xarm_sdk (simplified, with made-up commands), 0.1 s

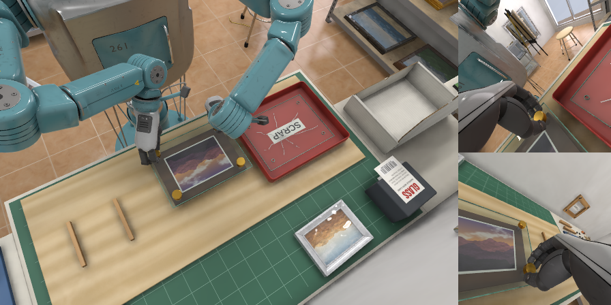R 395 -79 64, 0 0 -100, 77 -64 0, 17, tips 15 32 124, 24 64 125, 6 63 125. L 397 109 65, -1 0 -100, 99 -16 -1, 16, tips 15 -31 124, 24 -62 126, 6 -62 125. Base. Camera 770 -123 768, -36 28 -89, 51 86 6
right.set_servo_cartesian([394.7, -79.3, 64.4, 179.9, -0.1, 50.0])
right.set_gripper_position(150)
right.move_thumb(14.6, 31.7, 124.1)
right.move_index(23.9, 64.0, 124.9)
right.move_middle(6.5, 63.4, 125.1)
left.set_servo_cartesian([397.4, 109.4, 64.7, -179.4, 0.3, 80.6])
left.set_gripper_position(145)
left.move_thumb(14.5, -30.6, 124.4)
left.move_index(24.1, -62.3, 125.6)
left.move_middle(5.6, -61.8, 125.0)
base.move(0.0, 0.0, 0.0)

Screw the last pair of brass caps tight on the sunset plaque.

right.set_servo_cartesian([395.7, -80.3, 64.4, 179.9, -0.1, 50.5])
right.set_gripper_position(18)
right.move_thumb(16.6, 42.7, 121.1)
right.move_index(22.9, 60.0, 123.9)
right.move_middle(6.5, 59.4, 123.1)
left.set_servo_cartesian([397.6, 109.4, 64.7, -179.9, 0.2, 81.6])
left.set_gripper_position(16)
left.move_thumb(15.5, -41.6, 121.4)
left.move_index(23.1, -56.3, 123.6)
left.move_middle(5.6, -57.8, 123.0)
base.move(0.0, -0.1, 0.0)
